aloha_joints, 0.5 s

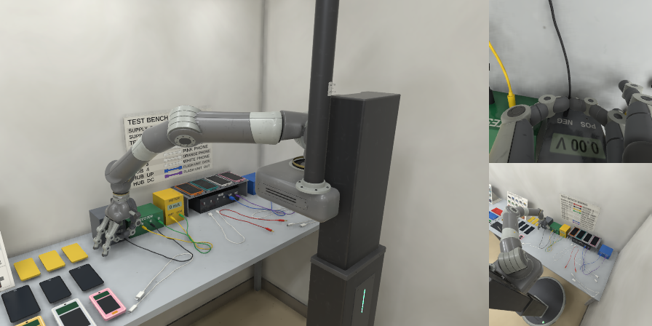R joints -57 83 -43 62 -108 -56 104, 647 393 36, 11 1 -99, -17 99 -1, 0, tips 0 -13 159, 30 95 176, 0 6 160, -30 95 176. Torso joints 877. Base. Camera -558 855 721, 70 -65 -30, -67 -74 1
[-0.989, 1.448, -0.756, 1.088, -1.891, -0.985, 1.812, 0.00, 0.000, -0.013, 0.159, 0.030, 0.095, 0.176, 0.000, 0.006, 0.160, -0.030, 0.095, 0.176, 0.877, 0.000, 0.000, 0.000]

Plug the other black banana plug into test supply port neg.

[-0.985, 1.445, -0.762, 1.083, -1.891, -0.979, 1.808, 0.00, 0.000, -0.005, 0.153, 0.030, 0.097, 0.175, 0.000, -0.006, 0.152, -0.030, 0.097, 0.175, 0.877, 0.000, 0.000, 0.000]
